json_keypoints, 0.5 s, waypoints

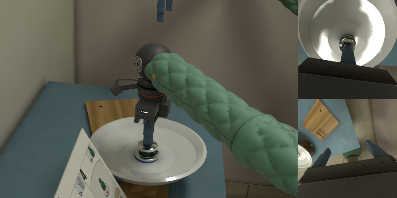R 685 -47 313, 0 0 -100, 0 -100 0, 110. L 601 430 138, 0 0 -100, 0 -100 0, 0. Camera 382 1385 765, 20 -86 -47, -96 -26 6
{"right": {"points": [685.4, -47.3, 432.5, 685.3, 17.5, 312.4, 685.3, -112.5, 312.6]}, "left": {"points": [600.4, 429.8, 258.3, 600.7, 419.8, 138.3, 600.8, 439.8, 138.3]}}

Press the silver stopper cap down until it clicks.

{"right": {"points": [687.4, -46.9, 432.5, 687.3, 17.8, 312.4, 687.3, -112.2, 312.7]}, "left": {"points": [602.2, 432.2, 260.3, 602.2, 402.1, 140.3, 602.5, 462.1, 140.2]}}
